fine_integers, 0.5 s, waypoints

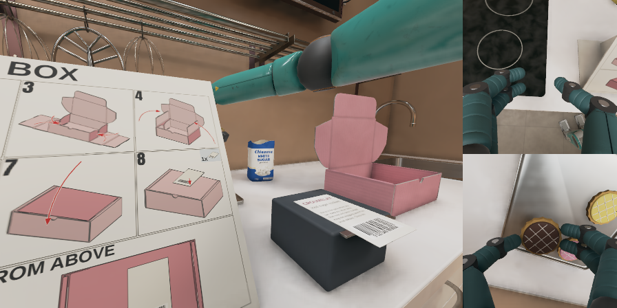R 579 -381 963, 0 2 -100, -7 100 2, 49, tips 0 -32 136, 12 34 139, -12 34 139. L 441 328 1083, 61 -23 -76, -34 -94 1, 38, tips 0 28 145, 12 -27 146, -12 -27 147. Base. Head -46 8. Camera 173 -67 1097, 69 -71 -14, -72 -70 0
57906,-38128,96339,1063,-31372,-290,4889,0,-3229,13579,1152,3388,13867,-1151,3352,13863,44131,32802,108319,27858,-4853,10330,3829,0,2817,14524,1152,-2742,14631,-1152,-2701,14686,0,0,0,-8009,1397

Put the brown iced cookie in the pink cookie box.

57737,-38106,97542,1059,-31328,-277,4518,0,-3029,13379,1152,3182,13802,-1152,3157,13796,44139,32805,108175,27895,-4843,10288,3795,0,2754,14524,1152,-2756,14624,-1151,-2762,14669,-1,8,1,-8002,1398
